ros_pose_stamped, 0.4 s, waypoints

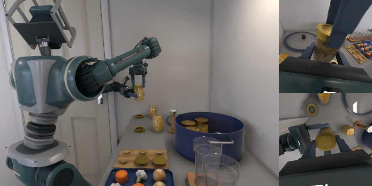R 510 -181 263, 0 0 -100, 5 -100 0, 66. L 509 -186 200, -5 -97 -23, -100 5 1, 66. Base. Camera -399 -732 392, 85 51 -17, 51 -86 -4
right_pose: {position: {x: 0.5105, y: -0.1814, z: 0.2631}, orientation: {x: -1.000, y: -0.027, z: -0.001, w: 0.002}}
right_gripper: {position: 0.0656}
left_pose: {position: {x: 0.5090, y: -0.1865, z: 0.1998}, orientation: {x: 0.545, y: -0.566, z: 0.424, w: 0.451}}
left_gripper: {position: 0.0656}
base: {forward: 0.0000, left: 0.0000, turn_left: 0.000}

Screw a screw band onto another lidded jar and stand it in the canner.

right_pose: {position: {x: 0.5106, y: -0.1813, z: 0.2640}, orientation: {x: -1.000, y: -0.008, z: -0.001, w: 0.003}}
right_gripper: {position: 0.0555}
left_pose: {position: {x: 0.5103, y: -0.1860, z: 0.2006}, orientation: {x: 0.551, y: -0.561, z: 0.428, w: 0.446}}
left_gripper: {position: 0.0561}
